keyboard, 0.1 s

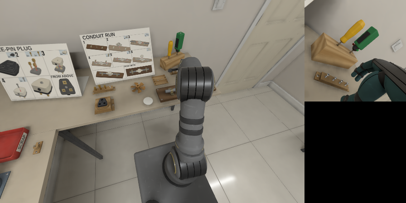R 197 502 655, 11 93 35, 21 -36 91, 44, tips 13 10 105, 20 67 105, 5 66 106. Base. Head -16 53. Camera 578, 0 80 60, 100 0 0

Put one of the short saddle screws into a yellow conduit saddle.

> d6 w9 k2 e2 j1 x12 thumb 0 3 0 index 0 -1 0 middle 0 -2 0
